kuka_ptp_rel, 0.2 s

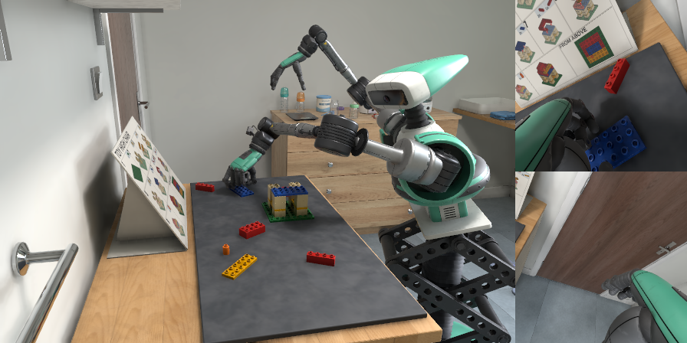R joints 142 54 -76 87 -92 103 -148, 541 -278 312, 0 -1 -100, 100 0 0, 96, tips 15 -12 123, 21 106 124, 4 106 125, -13 107 122, -28 104 102. L joints 130 18 -112 79 78 -85 100, 659 86 22, 0 0 -100, -77 -64 0, 24, tips 16 -20 107, 17 -74 108, 6 -44 74, -10 -40 66, -21 -39 59. Torso joints 121. Base. Camera 391 1316 513, 16 -93 -32, -99 -17 -1

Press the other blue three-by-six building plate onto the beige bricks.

L: PTP_REL {A1 -0.51, A2 0.12, A3 -0.16, A4 0.34, A5 -0.47, A6 0.30, A7 0.50}
L: GRIP(24.6)
